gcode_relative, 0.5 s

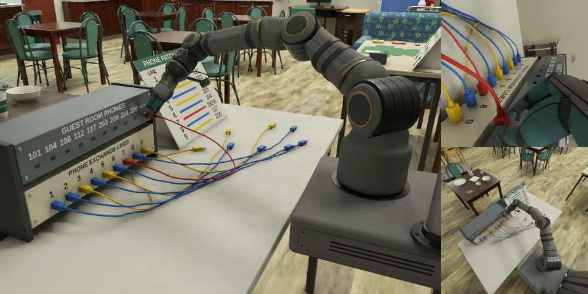R 633 -90 979, 54 7 -84, -10 99 2, 4, tips 15 27 105, 14 51 106, 5 38 53. Base. Camera 48 768 1312, 37 -84 -39, -91 -40 0

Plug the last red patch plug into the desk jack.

G91 G1 X2.1 Y-1.2 Z-0.7 A0.0 B0.0 C0.0 S0.0
M100 (thumb) 1.7 21.3 -12.0
M100 (index) 4.5 -20.4 -14.1
M100 (middle) 0.0 0.0 0.2
